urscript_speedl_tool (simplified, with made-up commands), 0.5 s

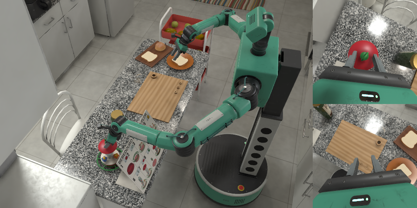R 101 1374 1643, -49 87 -12, -25 0 97, 40. L -303 1457 992, -44 89 7, 15 0 99, 50. Base. Camera 1647, -1 75 66, 100 1 0

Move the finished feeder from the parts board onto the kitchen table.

right: speedl(in_tool([0.000, 0.000, 0.000, 0.00, 0.00, 0.00]), a=5)
right: rq_move(163)
left: speedl(in_tool([0.034, 0.007, -0.081, 0.00, 0.01, 0.02]), a=5)
left: rq_move(139)
set_base([0.000, 0.000, 0.000])
